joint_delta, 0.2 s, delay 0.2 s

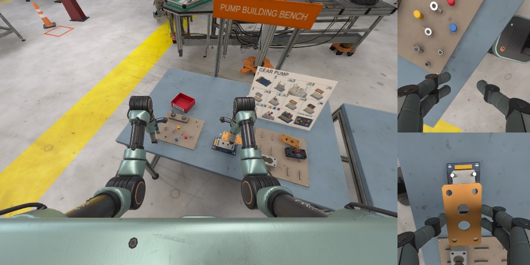R joints 23 -9 81 -8 -105 19, 538 -178 112, -1 0 -100, 95 -31 -1, 49, tips 0 -33 145, 12 32 146, -12 32 146. L joints 23 -2 84 -3 -107 11, 536 225 121, 0 1 -100, -98 -19 0, 40, tips 0 29 146, 12 -28 147, -12 -28 147. Torso joints 886. Base. Head 0 56. Camera 126 1 777, 55 0 -83, 0 -100 0

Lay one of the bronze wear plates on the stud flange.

R516475449479539514485t500534488i500473492m500473492 L500500501501500500499t500500500i500500500m500500500 B500500500 E501500
